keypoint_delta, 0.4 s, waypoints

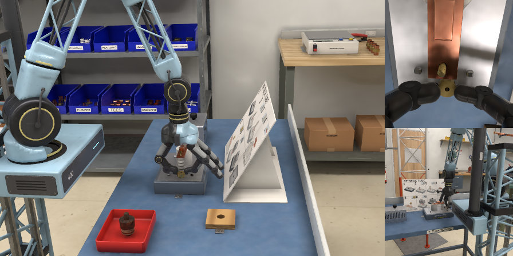R -60 655 1314, 0 100 0, 99 0 -11, 17, tips 0 -23 158, 30 120 160, 0 17 160, -30 121 160. Camera 1520, -1 36 93, 100 4 0

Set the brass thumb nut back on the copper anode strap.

R501459509513499495483500505t500506498i500492505m500493497r500492506
